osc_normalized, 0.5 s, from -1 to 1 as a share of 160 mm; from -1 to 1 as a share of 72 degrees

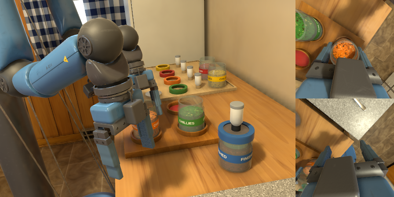R 371 -431 125, 11 -8 -99, -60 -80 0, 94. L 398 -200 92, 15 -31 -94, -90 -44 0, 77. Base. Camera 416 -825 410, -1 92 -39, 99 -4 -10

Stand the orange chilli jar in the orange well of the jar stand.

[0.000, 0.000, 0.000, 0.000, 0.000, 0.000, -1.00, 0.001, -0.001, -0.058, 0.000, 0.000, 0.000, -0.45, 0.000, 0.000, 0.000]
